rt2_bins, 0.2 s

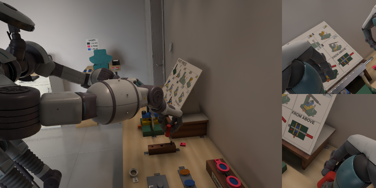R 810 -254 120, -7 29 -96, 98 19 -2, 10, tips 21 41 153, 34 72 155, 8 71 154. L 707 22 185, 50 -20 -84, -78 32 -54, 36, tips 22 -30 153, 33 -86 155, 9 -86 154. Base. Camera 623 -1092 580, 8 95 -31, 99 -10 -6

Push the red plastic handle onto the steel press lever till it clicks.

0 121 131 131 170 140 118 255 129 132 126 128 125 127 128 126 126 128 128 128 128 128 128 177 128 128 128 128 128 128 128 128 128 128 128 128
